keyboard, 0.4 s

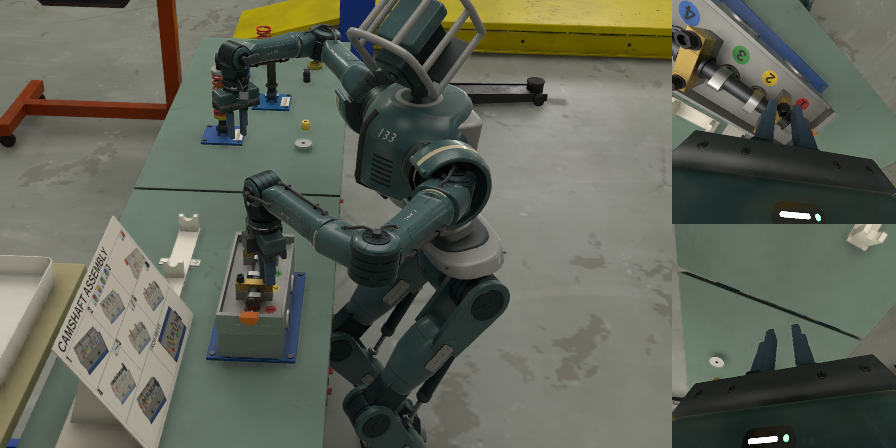R -231 1036 1998, 0 100 0, -85 0 -53, 22. L -119 1075 1440, 1 100 1, 41 0 -91, 21. Base. Camera 1229, 1 55 84, 100 -2 0

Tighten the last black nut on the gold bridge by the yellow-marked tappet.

L> r2 k1 q47
